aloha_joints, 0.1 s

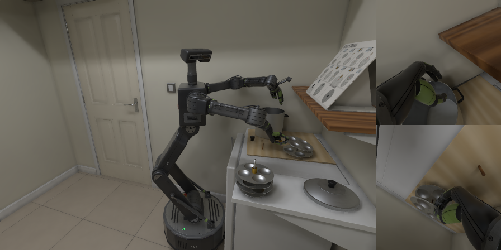R joints 83 28 -106 99 -150 76 102, 603 -152 949, 97 -24 -9, -9 2 -100, 0, tips 16 46 122, 23 59 124, 6 57 124, -10 42 57, -22 41 52. L joints 98 9 -88 66 44 -105 120, 659 111 1125, 38 3 -93, -37 -91 -18, 39, tips 15 -20 125, 24 -74 126, 6 -74 126, -10 -40 66, -21 -39 60. Torso joints 450. Base. Camera 35 -1243 1450, -4 94 -34, 100 3 -4
[1.703, 0.161, -1.530, 1.146, 0.774, -1.829, 2.088, 0.41, 0.015, -0.020, 0.125, 0.024, -0.074, 0.126, 0.006, -0.074, 0.126, -0.010, -0.040, 0.066, -0.021, -0.039, 0.060, 1.447, 0.492, -1.854, 1.731, -2.612, 1.330, 1.779, 0.00, 0.016, 0.046, 0.122, 0.023, 0.059, 0.124, 0.006, 0.057, 0.124, -0.010, 0.042, 0.057, -0.022, 0.041, 0.052, 0.450, 0.000, 0.000, 0.000]

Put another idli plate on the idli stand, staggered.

[1.704, 0.162, -1.530, 1.148, 0.774, -1.830, 2.089, 0.41, 0.015, -0.020, 0.125, 0.024, -0.074, 0.126, 0.006, -0.074, 0.126, -0.010, -0.040, 0.066, -0.021, -0.039, 0.059, 1.462, 0.509, -1.849, 1.759, -2.604, 1.332, 1.766, 0.00, 0.019, 0.069, 0.110, 0.021, 0.048, 0.120, 0.005, 0.047, 0.118, -0.010, 0.042, 0.056, -0.021, 0.042, 0.051, 0.450, 0.000, 0.000, 0.000]
